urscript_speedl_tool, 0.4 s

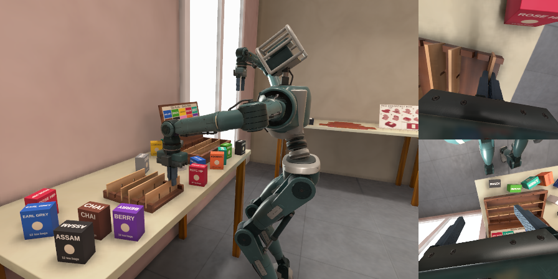R 191 5 1462, 0 100 0, -36 0 -93, 110. L -134 355 829, -1 100 0, 89 1 -46, 4. Base. Camera 405, 0 22 98, 100 -2 0

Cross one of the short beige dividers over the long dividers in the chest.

speedl(in_tool([0.000, 0.000, 0.000, 0.00, 0.00, 0.00]), a=5) # right
rq_move(0) # right
speedl(in_tool([0.011, -0.003, -0.124, 0.00, 0.00, 0.13]), a=5) # left
rq_move(255) # left
set_base([0.000, 0.000, 0.000])
